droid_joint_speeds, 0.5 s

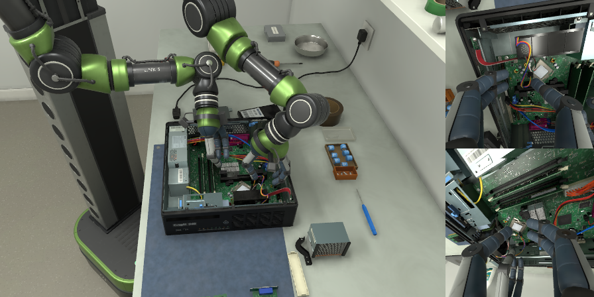R joints -56 9 76 -52 -97 -57, 431 67 906, 34 -3 -94, -44 88 -19, 23, tips 0 -20 145, 12 19 147, -12 19 147. L joints -9 29 49 27 -108 43, 558 100 896, 0 -1 -100, -84 -54 0, 36, tips 0 27 145, 12 -26 146, -12 -26 146. Torso joints 796. Camera 854 -419 1578, -46 54 -70, 76 65 0

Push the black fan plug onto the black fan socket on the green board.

[0.00, 0.00, 0.00, 0.00, 0.00, 0.00, 0.82, 0.000, 0.000, 0.000, 0.000, 0.000, 0.000, 0.000, 0.000, 0.000, 0.00, 0.02, -0.09, -0.01, 0.06, -0.03, 0.72, 0.000, -0.005, 0.000, 0.000, 0.004, -0.001, 0.000, 0.005, -0.001, 0.000]
